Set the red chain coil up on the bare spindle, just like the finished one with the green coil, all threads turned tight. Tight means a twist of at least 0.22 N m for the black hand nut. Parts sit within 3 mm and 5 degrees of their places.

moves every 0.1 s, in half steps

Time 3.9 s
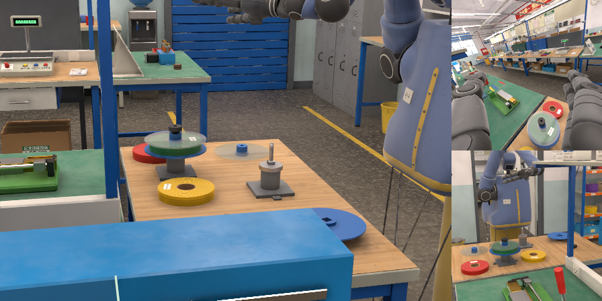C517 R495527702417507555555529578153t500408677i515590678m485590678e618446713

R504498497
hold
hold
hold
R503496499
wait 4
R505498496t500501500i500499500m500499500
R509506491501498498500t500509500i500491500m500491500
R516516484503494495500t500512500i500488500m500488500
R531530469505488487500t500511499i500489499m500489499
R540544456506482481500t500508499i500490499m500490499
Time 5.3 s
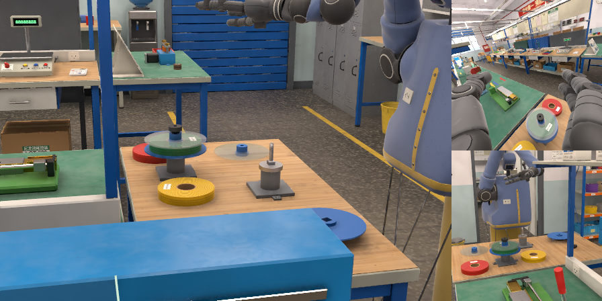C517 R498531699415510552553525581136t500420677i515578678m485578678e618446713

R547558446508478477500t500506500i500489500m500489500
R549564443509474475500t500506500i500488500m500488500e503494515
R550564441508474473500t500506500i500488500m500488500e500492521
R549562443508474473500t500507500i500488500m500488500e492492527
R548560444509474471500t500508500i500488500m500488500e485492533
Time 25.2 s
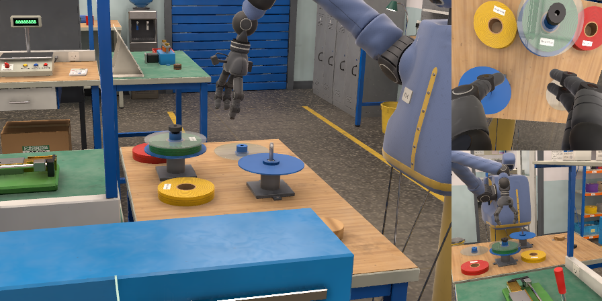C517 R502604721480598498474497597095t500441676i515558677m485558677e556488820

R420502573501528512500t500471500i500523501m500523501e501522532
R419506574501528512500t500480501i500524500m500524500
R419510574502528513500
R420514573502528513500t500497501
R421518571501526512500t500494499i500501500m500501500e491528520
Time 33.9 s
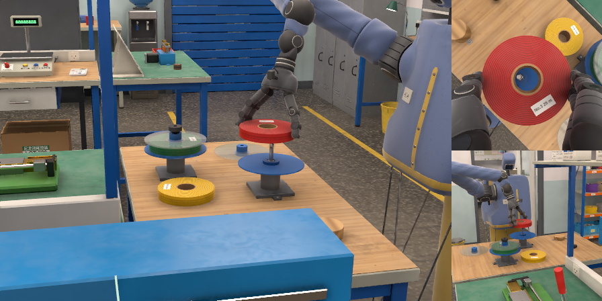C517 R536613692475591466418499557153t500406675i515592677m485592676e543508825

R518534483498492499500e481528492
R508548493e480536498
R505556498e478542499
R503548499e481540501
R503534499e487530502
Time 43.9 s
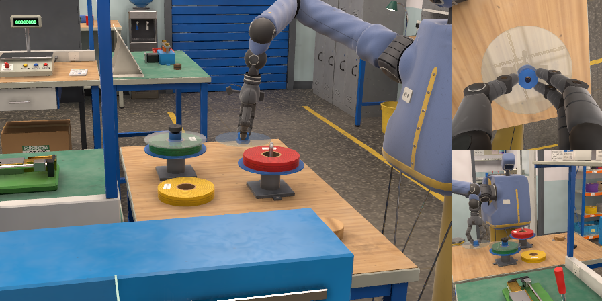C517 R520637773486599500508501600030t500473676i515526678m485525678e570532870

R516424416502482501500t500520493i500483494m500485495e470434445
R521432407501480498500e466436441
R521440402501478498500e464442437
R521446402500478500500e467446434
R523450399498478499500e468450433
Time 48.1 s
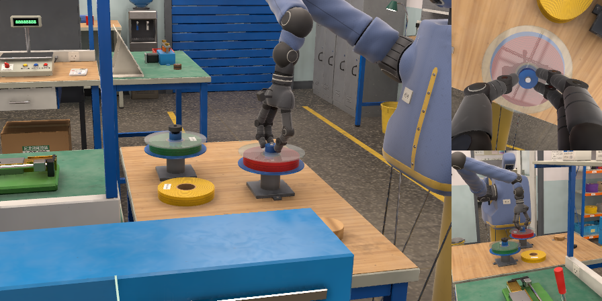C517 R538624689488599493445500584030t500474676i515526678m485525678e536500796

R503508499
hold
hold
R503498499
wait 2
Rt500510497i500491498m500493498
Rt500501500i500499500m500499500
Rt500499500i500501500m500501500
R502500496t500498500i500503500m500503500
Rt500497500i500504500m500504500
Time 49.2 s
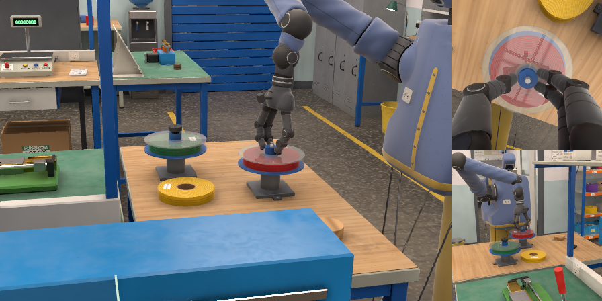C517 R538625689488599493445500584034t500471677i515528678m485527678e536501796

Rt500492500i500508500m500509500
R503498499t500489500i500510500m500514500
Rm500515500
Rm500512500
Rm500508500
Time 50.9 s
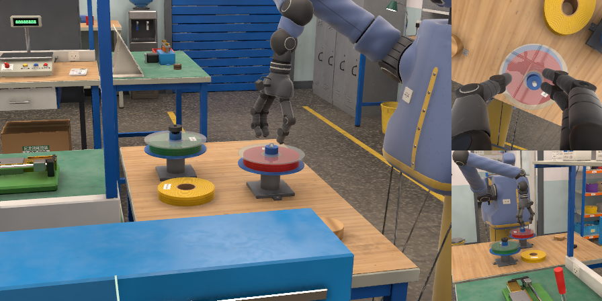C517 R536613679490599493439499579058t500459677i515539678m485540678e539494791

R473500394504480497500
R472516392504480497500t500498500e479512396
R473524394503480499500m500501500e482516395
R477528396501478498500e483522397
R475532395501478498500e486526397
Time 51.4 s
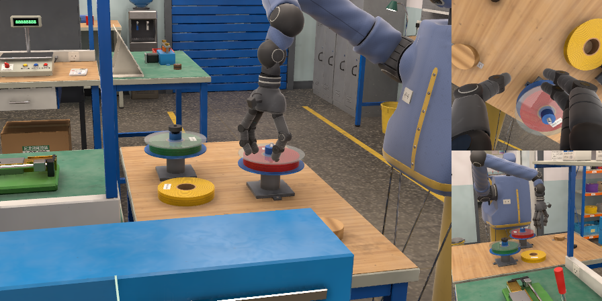C517 R528619651495600495425499566061t500457677i515541678m485541678e534496762

R473536394503480499500
R474538397503480499500
R474536397501480498500
R474536397501480498500
R473536394500480500500
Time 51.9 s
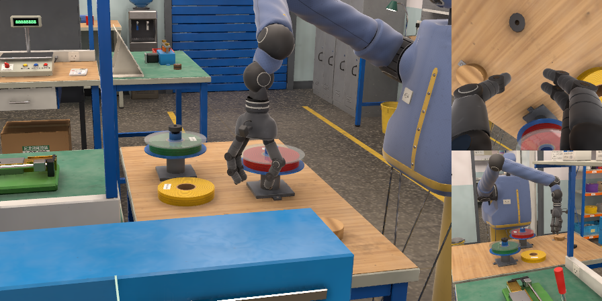C517 R521629623499600498414500551061t500457677i515541678m485541678e534505731

R475536395502478501500
R475536400502480501500
R477536408503482499500
R480536423500486500500
R486536442499488502500
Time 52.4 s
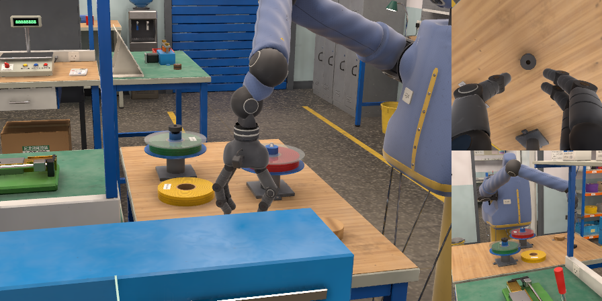C517 R515639599501600500407501536062t500457677i515541678m485541678e540515703

R493534467
R498532487499498502500
R500524500
R499512502
R502502501
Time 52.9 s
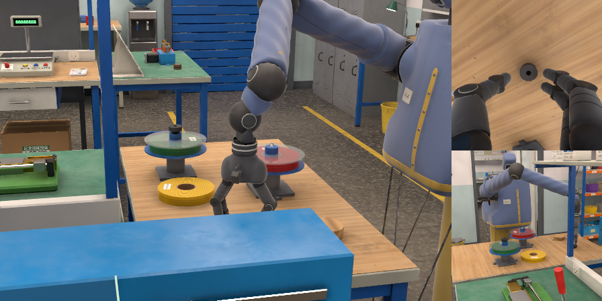C517 R513646596500600500406500534062t500457677i515541678m485541678e540521697

hold
hold
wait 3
R501498503
hold
R501498503
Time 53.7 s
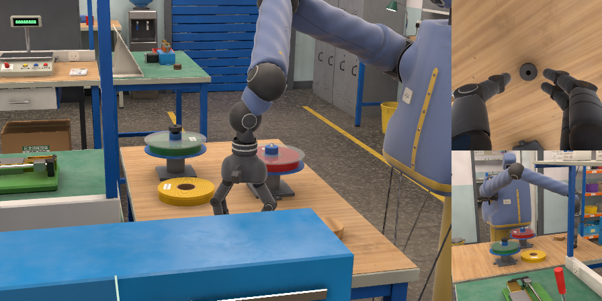C517 R514646596500600500406500534062t500457677i515541678m485541678e540521698

hold
hold
R501508498t500503500i500497500m500497500
R499518497t500505499i500496499m500496499
R499530497t500502500i500498500m500498500
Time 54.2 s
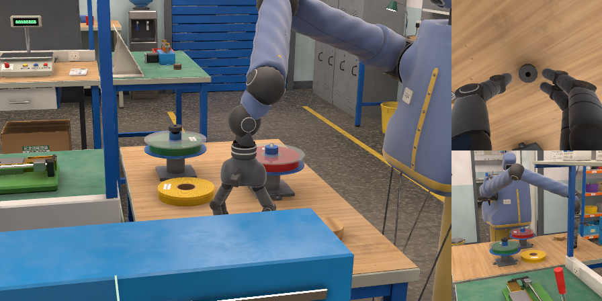C517 R513649596500600500406500534056t500461676i515538678m485538678e539522697

R498536499t500506499i500495499m500495499
R502530501t500499500i500500501m500500501
R503516499i500501500m500501500
R503506499
Rm500501500
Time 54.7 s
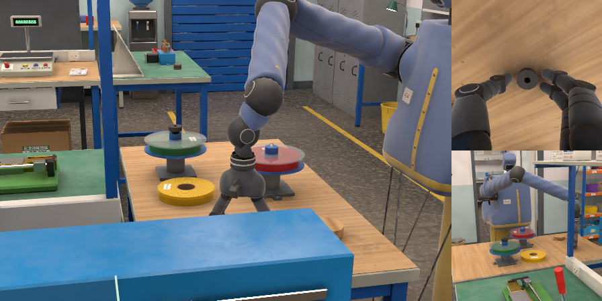C517 R513655596500600500406500534056t500460676i515538678m485538678e538526696

hold
Rt500503500i500496500m500496500
Rt500511500i500488500m500488500
Rt500511500m500488500
Rt500511500i500488500m500488500
Rt500504500i500497500m500493500
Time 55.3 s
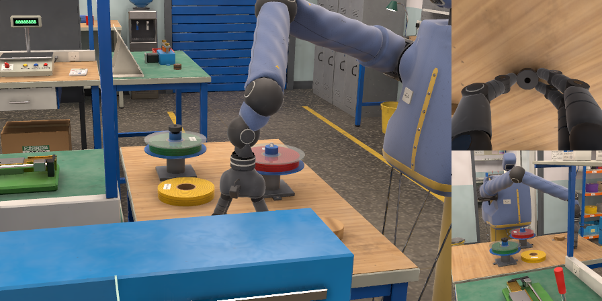C517 R513655596500600500406500534037t500469677i515529678m485528679e538526696

Rt500506498i500495498m500496498
Rt500514495i500490496m500491496
Rt500519493i500486495m500486495
hold
Rt500519494i500485496m500485496
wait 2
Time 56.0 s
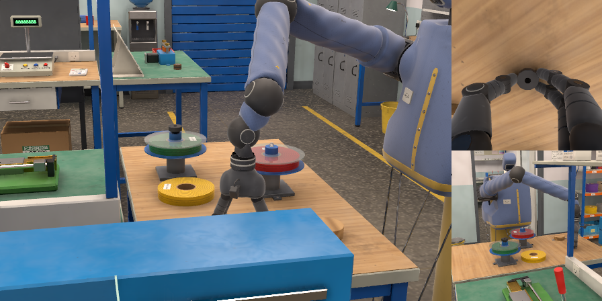C517 R513655596500600500406500534034t500471676i515528678m485527678e538526696

R503484499
R503470504
R507448520500498500500
R513434539500496500500
R519430562500494500500
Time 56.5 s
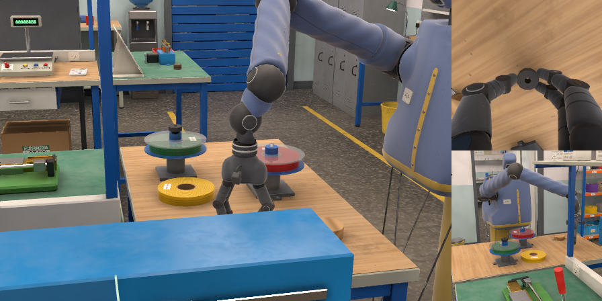C517 R514646600500600500406500533034t500471676i515528678m485527678e538519702

R524436581500492500500
R526442594501490498500
R528450599501490498500
R528454599501492498500
R528458599501492498500
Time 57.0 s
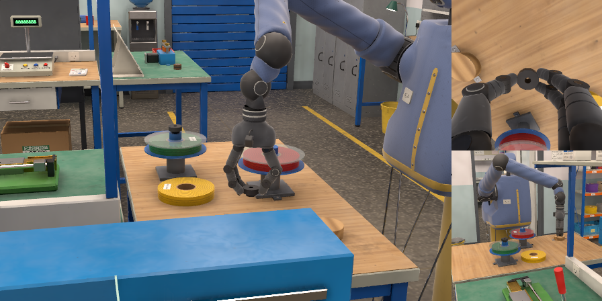C517 R520631624499600499403499525034t500471676i515528678m485527678e536503727

R530460600504490497500e503456590
R530458600504490497500e509456589
R530458600503490499500
R530460600501490498500
R530460600501490498500
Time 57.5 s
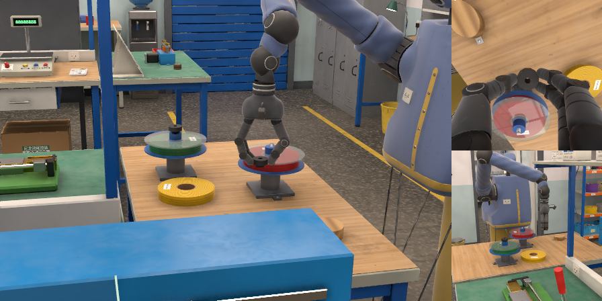C517 R528621651499600499401499516034t500471676i515528678m485527678e538492754

R530458600504490497500
R531458599504490497500
R529460598503490499500e527472597
R528470595501492498500e529478593
R527480585501492498500
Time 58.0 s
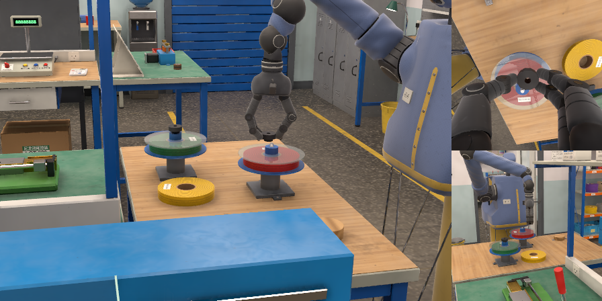C517 R535611678499600499400499508034t500471676i515528678m485527678e545484782

R520496568503494499500
R514510549503496499500
R509524525
R505528507503498499500
R503518499
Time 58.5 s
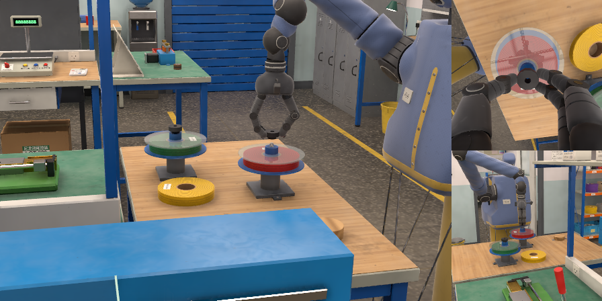C517 R538615690500600500400500504034t500471676i515528678m485527678e545486791

R503506499
hold
hold
hold
hold
hold
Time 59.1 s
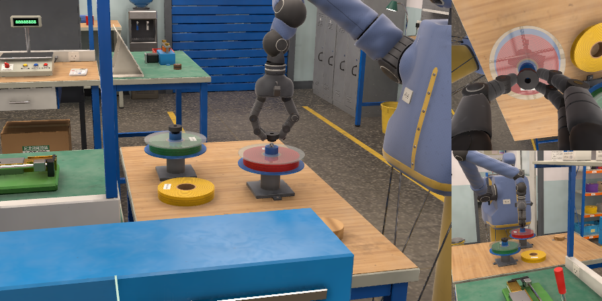C517 R538616690500600500400500504034t500471676i515528678m485527678e545486791

R504498497
R505498496
R505498496
hold
R504498497
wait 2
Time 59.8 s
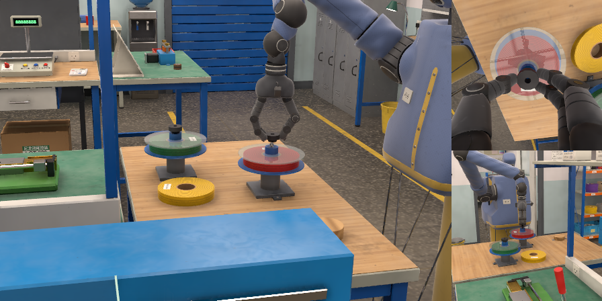C517 R538616689500600500400500504034t500471676i515528678m485527678e545486790

R501502498
R501506498
R501510498
R503508499
R503504499
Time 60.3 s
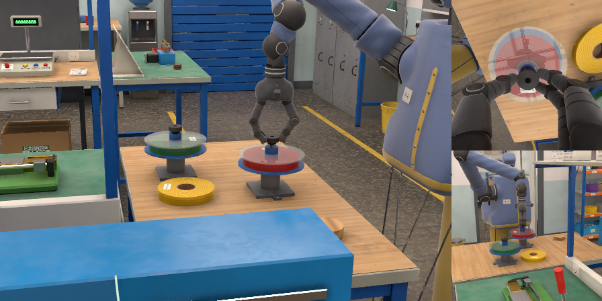C517 R538618689500600500400500504034t500471676i515528678m485527678e544487790

hold
R504498497
R504500497
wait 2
R504498497500516500500
R504496497498536499500e499506506
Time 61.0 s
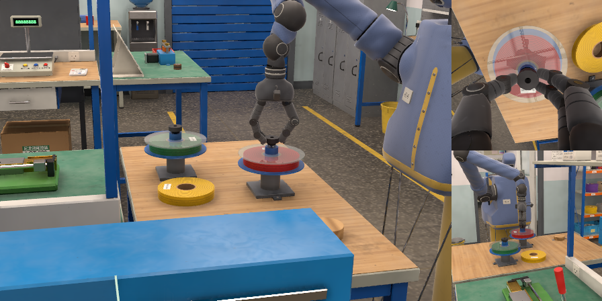C517 R538618689499600500400499508034t500471676i515528678m485528678e543488790

R504496497499562497500
R503496495501582498500
R503496495500592500500
R503496495500596500500e490516506
R502496496500598500500
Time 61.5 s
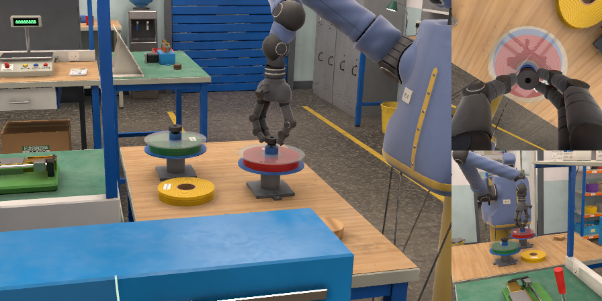C517 R538618689500600500432500573034t500471676i515528678m485528678e541491791

R500496496500596500500
R500496496500594500500e487520507
R499496497500594500500
R499496497500596500500e490518506
R499496497500596500500
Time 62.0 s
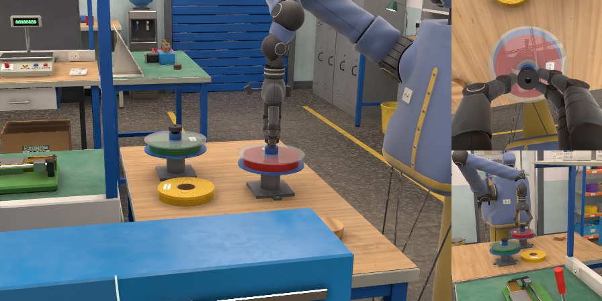C517 R537618689500600500505500600034t500472676i515528678m485528678e539495792

R500496500500596500500e492516507
R500496500500596500500i500483495m500484495
R500496500502596501500
R500496500502596501500e492518507
R500496500500596500500
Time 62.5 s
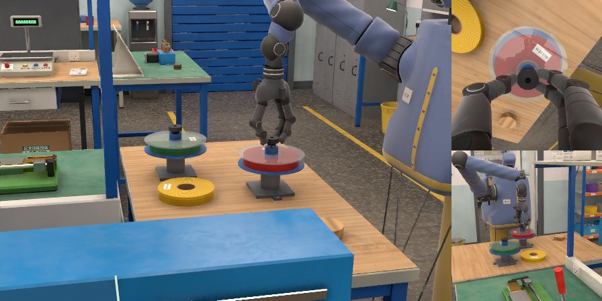C517 R537618689500600500586500551034t500472676i515528678m485528678e536499793

R502496501500596500500e493516510
R501496503502594501500
R502496501502594501500e493512505
R502496501502596501500
R503496504500596500500e494516511
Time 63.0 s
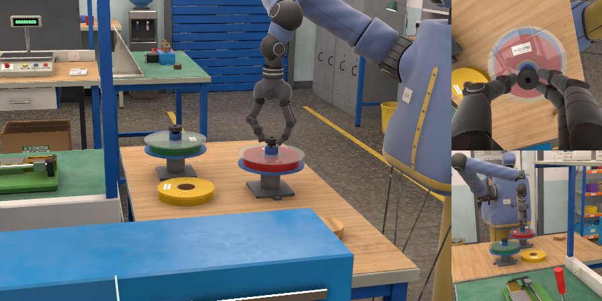C517 R537618689500600500596500474034t500472676i515528678m485528678e534503794

R504496502500596500500
R504496502502596501500
R504496502502596501500e494514506
R506496501500596500500
R506496501500596500500e494514506
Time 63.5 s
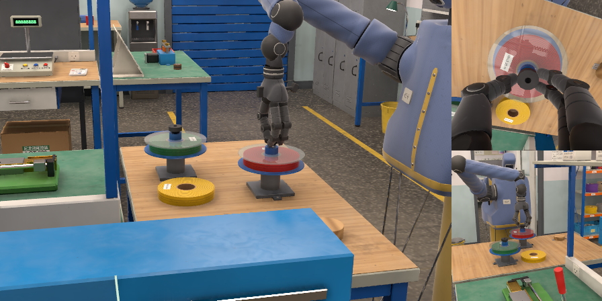C517 R537618690500600499531500405034t500472676i515528678m485528678e533507796

R506498501503596499500
R506496501502596501500e495512502
R507496499500596500500
R507498499500596500500e495512504
R505498498503586499500t500512496i500488497m500488497
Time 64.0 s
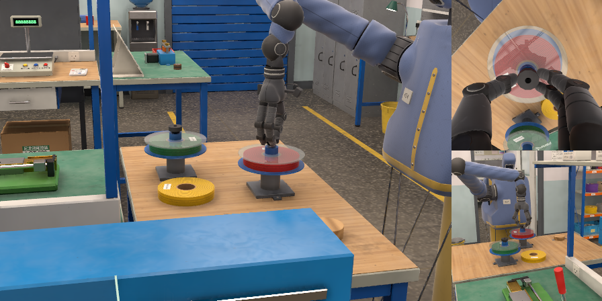C517 R538618690500600499445499416034t500472676i515528678m485528678e531510796

R505496498503554499500t500504499i500496499m500497499e501496498
R505496498500522500500t500499500i500501500m500501500e506488501
R504498500500506500500t500498500i500502500m500502500
Rt500497500i500503500m500503500
Rt500496500i500503500m500503500
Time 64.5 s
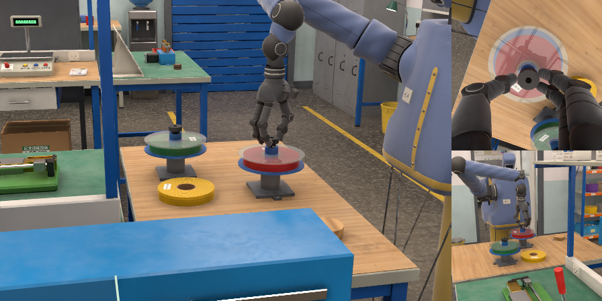C517 R538618690500600500425500433040t500469676i515532679m485531679e532508796

Ri500503500
R504498497500496500500e504496502
R504498497500482500500t500499500e514476499
R502496496500464500500t500499500i500500499e520464497
R501496498500436500500e516472500
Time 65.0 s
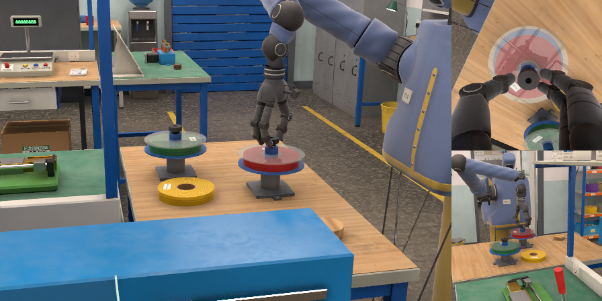C517 R538618690500600500435500424046t500466676i515534678m485533679e534503795

R500498500500414500500
R499498502500406500500e507490504
R500498500500404500500
R501496498499404502500e506488501
R501498498500402500500
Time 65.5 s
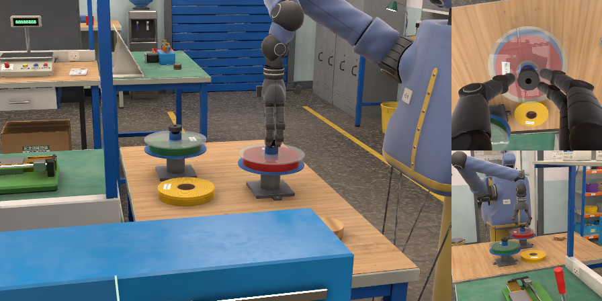C517 R537618690500600500515500401046t500465676i515534678m485533679e537499794

R499498497500402500500e507488499
R500498496500404500500
R502496496500404500500e507488499
R502498496500406500500
R502498496500410500500
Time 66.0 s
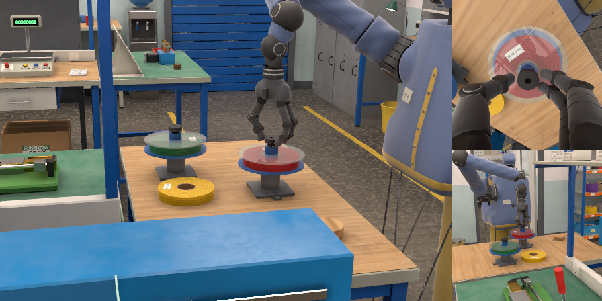C517 R537619690500600500587500450046t500465676i515534678m485533679e539495792

R502498496500410500500
R502496496498408499500
R502496496498404499500
R504498497499404502500
R505498496499404502500e507488495
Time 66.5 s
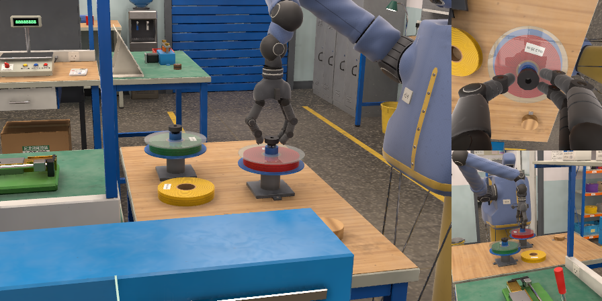C517 R537618689500600500596500526046t500465676i515534678m485533679e539494792

R505498496500404500500
R504496497500404500500e509486496
R504498497500404500500
R504498497500404500500e507488495
R504498497500404500500
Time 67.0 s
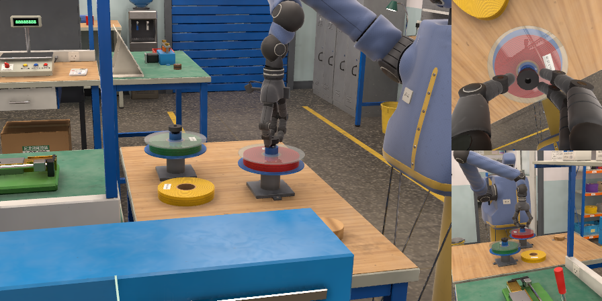C517 R537619689500600500540500592046t500465676i515534678m485533679e542489790

R505496498497404501500e513486498
R505496498497402501500
R504496500500402500500
R505498498500404500500e507488495
R503498499500404500500
